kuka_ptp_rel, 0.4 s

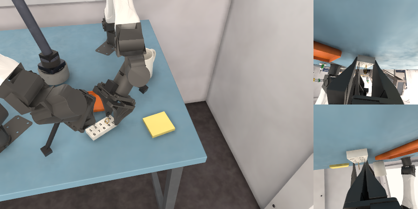R joints 17 -19 150 17 46 -49, 270 -136 36, 15 78 -61, -98 19 0, 0. L joints 48 28 99 30 54 -54, 304 -78 16, -22 -63 -74, 94 -34 0, 39. Camera 633 -490 622, -28 63 -72, 89 45 4

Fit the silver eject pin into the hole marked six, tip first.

R: PTP_REL {A1 0.04, A2 -0.20, A3 -0.34, A4 0.61, A5 0.00, A6 0.01}
R: GRIP(0.0)
L: GRIP(34.8)
